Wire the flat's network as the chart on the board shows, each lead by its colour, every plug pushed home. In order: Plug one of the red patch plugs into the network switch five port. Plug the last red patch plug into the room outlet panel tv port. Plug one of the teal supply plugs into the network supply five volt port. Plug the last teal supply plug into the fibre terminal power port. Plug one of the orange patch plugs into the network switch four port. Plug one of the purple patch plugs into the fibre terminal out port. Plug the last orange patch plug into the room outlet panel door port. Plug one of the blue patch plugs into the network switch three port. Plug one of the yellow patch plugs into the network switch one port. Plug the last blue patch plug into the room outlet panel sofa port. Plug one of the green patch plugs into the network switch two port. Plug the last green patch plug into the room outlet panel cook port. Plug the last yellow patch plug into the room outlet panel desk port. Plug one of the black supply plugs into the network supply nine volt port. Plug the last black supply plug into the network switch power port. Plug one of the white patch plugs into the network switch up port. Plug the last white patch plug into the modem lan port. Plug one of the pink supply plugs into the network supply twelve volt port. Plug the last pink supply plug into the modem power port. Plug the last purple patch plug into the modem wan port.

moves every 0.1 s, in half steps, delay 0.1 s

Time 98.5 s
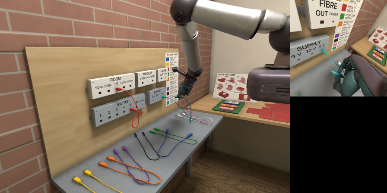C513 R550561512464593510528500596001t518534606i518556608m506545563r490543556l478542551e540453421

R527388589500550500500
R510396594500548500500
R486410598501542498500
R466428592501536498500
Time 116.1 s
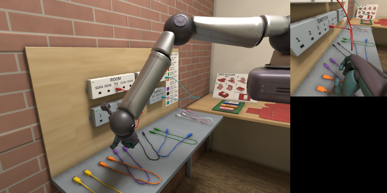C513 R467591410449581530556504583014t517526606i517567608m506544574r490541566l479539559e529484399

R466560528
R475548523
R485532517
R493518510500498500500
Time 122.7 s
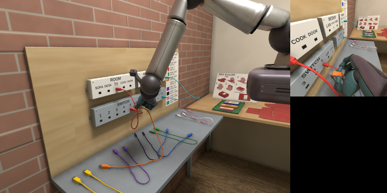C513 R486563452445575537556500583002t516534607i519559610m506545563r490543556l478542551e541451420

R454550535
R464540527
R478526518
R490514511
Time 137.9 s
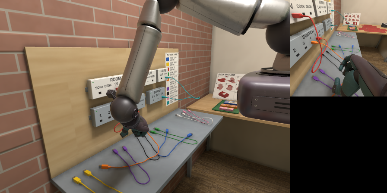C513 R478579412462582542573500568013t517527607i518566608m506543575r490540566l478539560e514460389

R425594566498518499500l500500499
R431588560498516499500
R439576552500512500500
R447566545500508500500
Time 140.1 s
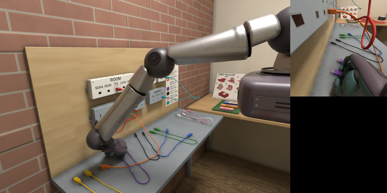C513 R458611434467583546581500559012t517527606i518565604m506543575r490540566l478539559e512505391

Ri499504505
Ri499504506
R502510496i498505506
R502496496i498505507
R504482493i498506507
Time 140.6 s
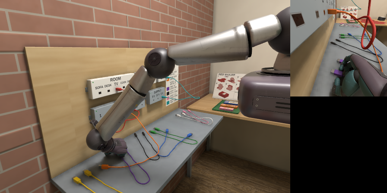C513 R458611433467583546581499559013t517527606i518566606m506543575r490540566l478539559e512504390

R508470484497500501500i498506506
R511462474i498505504
R513462469i499502501
R511466468i501497497
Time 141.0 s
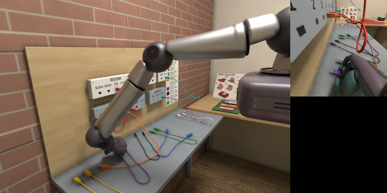C513 R459606430467583545581500559016t517527606i516571612m506543575r490540566l478539559e511498391

R510478476i501496496
hold
hold
hold
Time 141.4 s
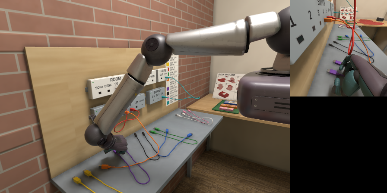C513 R460604427467583545581500559014t517526606i517568608m506543575r490540566l478539559e510494391

hold
R502480501t499494500i499506499
R505460498t498490500i499509499
R522438486
R546430469
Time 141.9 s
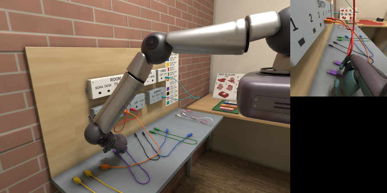C513 R460601427467583545581500559025t516519606i516574607m506543575r490540566l478539559e511489392

R576444446t500499500e504406497
R597466430
R612486417
R617494412
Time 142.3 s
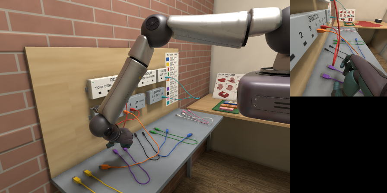C513 R470593419467583545581500559028t516517607i516576607m506543575r490540566l478539559e511476391

R616498414
R611498419
R601498427
R591498433
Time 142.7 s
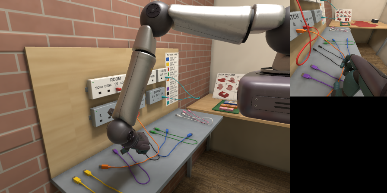C513 R488592406467583545581501559028t516517607i516576607m506543575r490540566l478539559e510471387

R577498444
R565498454
R544498470
hold
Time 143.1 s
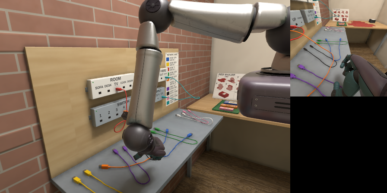C513 R499592397467583545581500559028t516517607i516576607m506543575r490540566l478539559e510470384

hold
R505500498
hold
hold
hold
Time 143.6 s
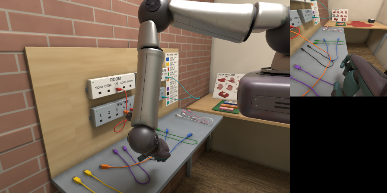C513 R501592395467583545581500559028t516517607i516576607m506543575r490540566l478539559e509470383

Ri500501501
Rt501498504i499504506
Rt503491512i498512514
Rt501481516i499521515
Rt498476511i501522508
Rt499482504
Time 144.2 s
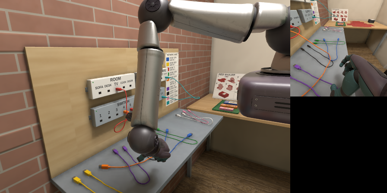C513 R501592395467583545581500559052t518503622i514596624m506543575r490540566l478539559e509470383

Rt499490500i501506500
Rt499496500i500502500
hold
hold
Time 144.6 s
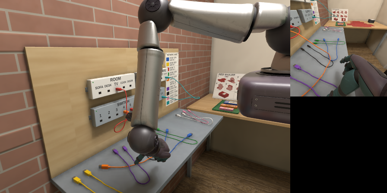C513 R501592395467583545581500559072t515488623i515606624m506543575r490540566l478539559e509470383

hold
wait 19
R503484499t500507501i500490502
R503466499t500513501i500482502
R503442499t500514501i500484501
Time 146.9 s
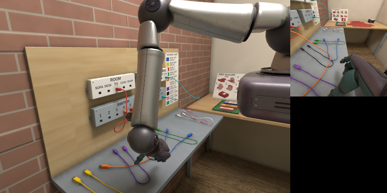C513 R501592395467583545581500559065t515491624i515599625m506543575r490540566l478539559e510468383

R502424501i500489500
R502414501i500489500
R504414502t500503498i500488500
R504422502t500509500i500488500
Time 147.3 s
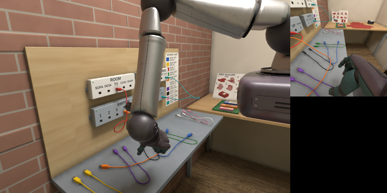C513 R501580395467583545581500559043t515504625i515581626m506543575r490540566l478539559e513458385

R502432501t500511500i500490500
R502454501t500511500i500495500
Rt500510500i500496500
R504488500t500510500
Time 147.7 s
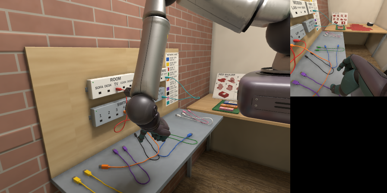C513 R501571395467583545581500559026t515516625i516570626m506543575r490540566l478539559e517450386

Rt500502500i500494499m500500499r500500499
Rt500503500i499500500
R502498501t500506499i500495499
Rt500503500i500502500m500500501
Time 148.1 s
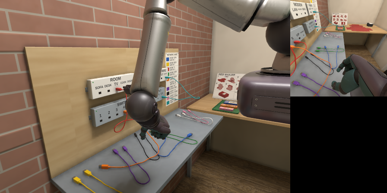C513 R501570395467583545581500559018t515522625i515567625m506543574r490540566l478539559e517450386

R495502502i500502500
R482512505499500502500
R462524510496498503500e492530516
R438540518e489554532
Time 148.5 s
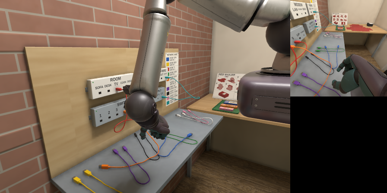C513 R499571396467583545581501559016t515525625i515568625m506543575r490540566l478539559e516452386

R415552532496498505500e488576547
R401562547497500505500e489596559
R397568565499502506500e493608564
R401572583502504505500e500618567
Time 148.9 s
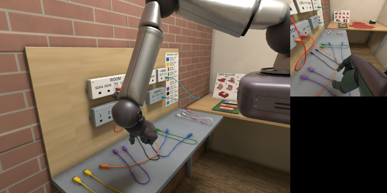C513 R486579400465583543581503559016t515525625i515568625m506543575r490540566l478539559e515465394

R416574599505508504500e508626566
R435572610507510504500e513626560
R456568617508512502500
R478560614509514500500e524602545
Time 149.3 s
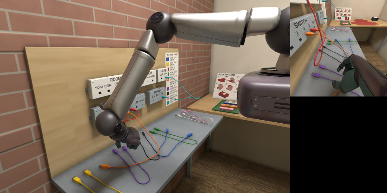C513 R473590415466582546583503556016t515525625i515568625m506543575r490540566l478539559e516483403

R493550601507514499500e527586540
R503536580505512498500e524574534
R506522552
hold
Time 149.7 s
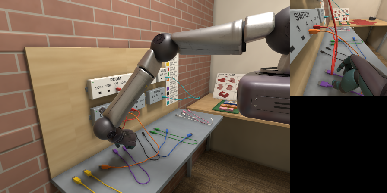C513 R471598431470580551587500550016t515525625i515568625m506543575r490540566l478539559e520495409

R504504511
R503500504502500501500
hold
hold
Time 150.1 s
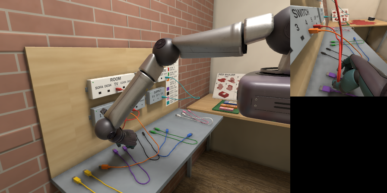C513 R471599433471580552587500549016t515525625i515568625m506543575r490540566l478539559e520496409

R504514515
R504528529
R504542538
R503548535500498500500
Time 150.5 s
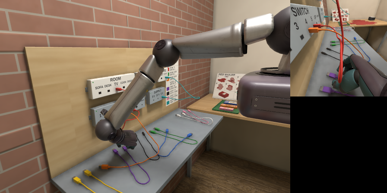C513 R471602435471580553587500549016t515525625i515568625m506543575r490540566l478539559e520499409

R501546525
R502538514
R504524506
hold
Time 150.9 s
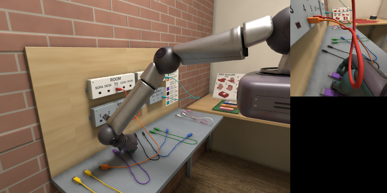C513 R471609439470580552587500550016t515525625i515568625m506543575r490540566l478539559e521505408

hold
hold
Rt499505500i500496500
hold
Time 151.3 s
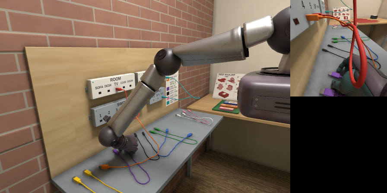C513 R471609439470580552587500550016t517525625i516568625m506543575r490540566l478539559e521505408

Rt499506500i500495500
R503506499t498506500i500495500
Rt498506500i500495500
Rt498506500i500494500
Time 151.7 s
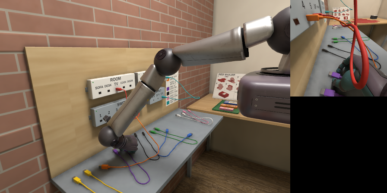C513 R471609439470580553587500550008t517530625i516564626m506543575r490540566l478539559e521505408

Rt498507499i500494500
Rt498508499i500493499
Rt498503499i500495499
Rt500513496i502485495m500500498r500500499l501500499
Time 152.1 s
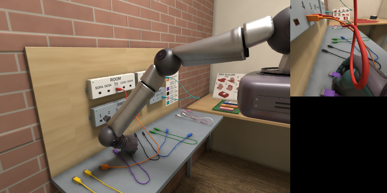C513 R471609439470579553587499550003t517535625i516562627m506543575r490540566l478539559e521505408

Rt501525490i504474489m500500497r500500497l501500497
Rt503533484i507466483m500500497
R503500499i505467483m500500497r500500497l501500497
R505480498i504466482m500500497r500500497
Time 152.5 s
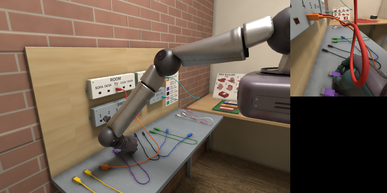C513 R471609440470579553587500550000t517537624i516560626m506544571r490540563l479539556e521505408

R509458491i506467483m500500497l501501498
R522430477t502528487i505470485m500500497r500500497l500500498
R540412459t501520492i504477491m500500497l500500498
R563416435500498500500t500514495i503482494m500500497r500501497l500500498
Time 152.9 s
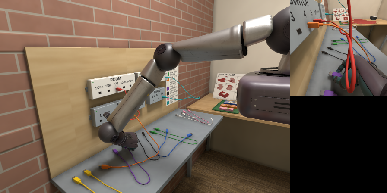C513 R473601437470580552587500550000t517537624i518560626m506544567r490540559l479539553e521496411

R580426414t501518494i502479492m500500497l500501498
R592436403502496501500t503521492i501476490m500500497
R597440398502496501500t504525490i502473488m500501498r499501499l500501499
R601442398502494501500t505528487i504471486m500501498l500501499
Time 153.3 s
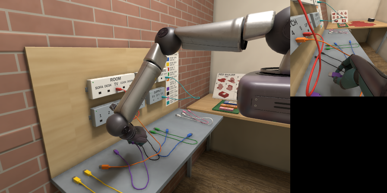C513 R486590423469579552586500552001t516536625i515559626m506544564r490541557l479540551e523484414

R605440404502494501500t504531485i506469484r500501499e507448504
R610430425500492500500t504533484i506468483r500502499l500501500e515446510
R613420451502492501500i507468483e526436519
R610410489502492501500
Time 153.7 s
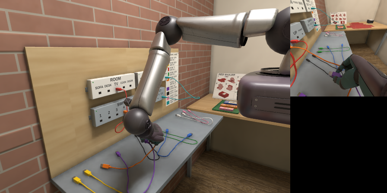C513 R502580410466579551583500555001t517536625i516559626m506545562r490543556l478542551e525475415

R606406525502494501500
R597404557502494501500
R589404577502494501500
R584406588502492501500t501526489i505474488e613384542
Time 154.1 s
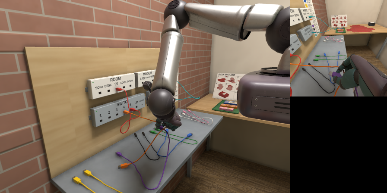C513 R517566416463578550581501558001t517536624i516559626m506545562r490543556l478542551e535459421

R582406592500492500500t501527489i505472488e625382530
R581406593502492501500t501520493i504479492r500501499l500500499e635380520
R578406596502492501500t501516495i503483494e640378500
R572404598503492499500t501517494i502482493e646378480
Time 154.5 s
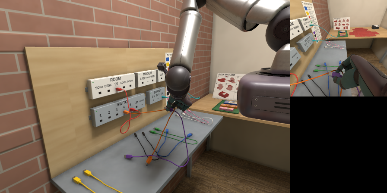C513 R528551430460578549578501562002t515535625i518559626m506545562r490544555l478542550e556440425

R565402599503492499500t502519493i501481492e647378459
R557398602503494499500t503523491i502478491l501500501e642382438
R547396603502492501500t503526489i503475489
R534396608502492501500t502518494i502483494
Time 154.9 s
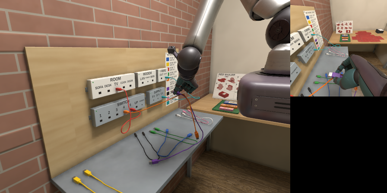C513 R537536446459577548576500565001t514535625i518559626m506545562r490544555l478542551e578422418

R524396610502492501500t502519494i501481493
R517394611502492501500t503522492i502478491
R513394609502492501500t503518494i502482493
R511392610502492501500
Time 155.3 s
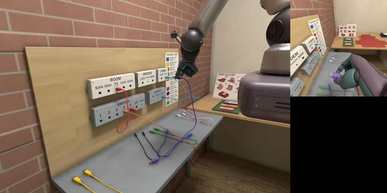C513 R540520463456577546573500568002t514535625i515559626m506545562r490544555l478542551e591410403

R511394610504492502500
R512394613504492502500
R512394613504490502500e527486468
R515396614e527494482
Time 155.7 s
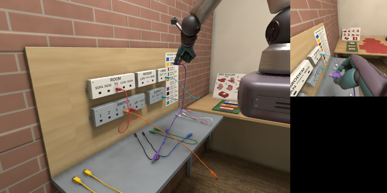C513 R542504480454576545570500571002t514535625i516559626m506545562r490544555l478542551e595406394

R521400615502490501500e526500497
R529406619501492503500e526506511
R538416621501490503500t501518494e531512524
R550440620504492502500e535522542
